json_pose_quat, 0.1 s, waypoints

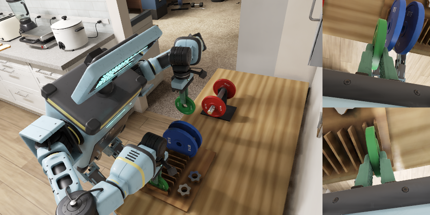R 384 -93 91, -10 -1 -100, 0 -100 1, 13. L 371 206 269, 0 0 -100, 0 -100 0, 13. Base. Camera 769 -509 884, -47 63 -62, 85 51 -13
{"right": {"position": [0.384, -0.093, 0.091], "rotation": [0.004, 0.999, -0.001, -0.048], "gripper": 0.013}, "left": {"position": [0.371, 0.206, 0.269], "rotation": [0.001, -1.000, -0.002, 0.000], "gripper": 0.013}, "base": [0.000, 0.000, 0.000]}

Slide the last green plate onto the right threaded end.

{"right": {"position": [0.384, -0.092, 0.108], "rotation": [0.006, 0.999, -0.005, -0.043], "gripper": 0.000}, "left": {"position": [0.371, 0.205, 0.272], "rotation": [0.000, -1.000, -0.001, -0.001], "gripper": 0.000}}
